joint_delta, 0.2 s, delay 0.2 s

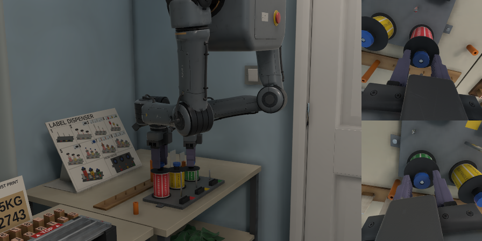R joints -16 -3 -11 100 49 -83 119, 311 -217 866, 0 0 -100, -39 92 0, 41. L joints -2 -4 -26 93 -63 -95 -88, 313 4 916, 0 0 -100, -7 100 0, 41. Torso joints 631. Base. Camera -547 1247 1347, 52 -84 -18, -85 -52 -2

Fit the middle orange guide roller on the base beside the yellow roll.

R527546489522482439458495 L464492510566587471621500 B500500500
